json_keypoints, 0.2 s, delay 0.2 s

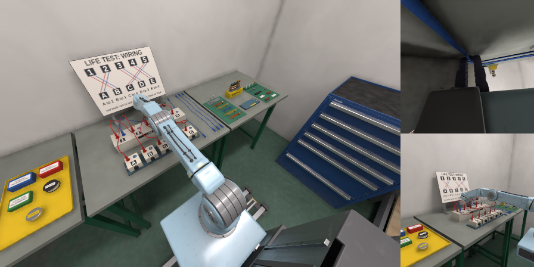R 739 -98 865, -23 -60 -77, 93 -37 1, 11. Base. Camera 3 138 1497, 54 -40 -74, -60 -80 0
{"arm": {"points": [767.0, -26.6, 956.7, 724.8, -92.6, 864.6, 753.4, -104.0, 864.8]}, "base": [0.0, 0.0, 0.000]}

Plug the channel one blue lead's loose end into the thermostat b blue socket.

{"arm": {"points": [769.2, -22.3, 968.0, 732.0, -90.0, 875.6, 750.6, -97.4, 875.7]}, "base": [0.0, -0.2, 0.000]}
